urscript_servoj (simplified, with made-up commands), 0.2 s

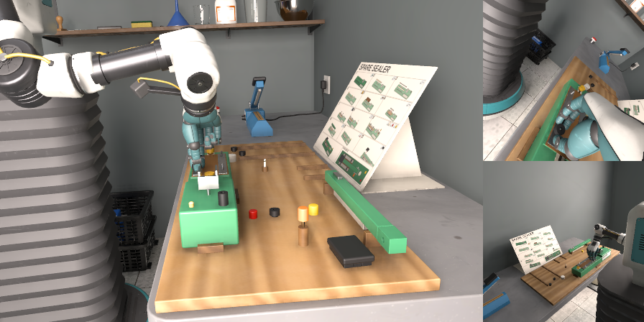R joints 15 35 86 72 -97 -83, 408 -351 92, 1 0 -100, 6 100 0, 16, tips 15 31 124, 24 63 125, 6 61 126, -10 40 66, -21 39 60. Torso joints 397. Base. Camera 377 -1151 315, 15 95 -27, 99 -17 -5
servoj([0.2610, 0.6156, 1.4934, 1.2553, -1.7013, -1.4491])
rq_move(212)
set_thumb([0.015, 0.031, 0.124])
set_index([0.024, 0.063, 0.125])
set_middle([0.006, 0.061, 0.126])
set_ring([-0.010, 0.040, 0.066])
set_little([-0.021, 0.039, 0.060])
set_torso([0.397])
set_base([0.000, 0.000, 0.0000])

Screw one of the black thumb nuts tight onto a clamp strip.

servoj([0.3064, 0.5888, 1.4440, 1.2356, -1.7818, -1.5382])
rq_move(230)
set_thumb([0.015, 0.035, 0.124])
set_index([0.023, 0.063, 0.125])
set_middle([0.006, 0.057, 0.126])
set_little([-0.022, 0.039, 0.059])
set_base([0.000, 0.000, -0.0001])
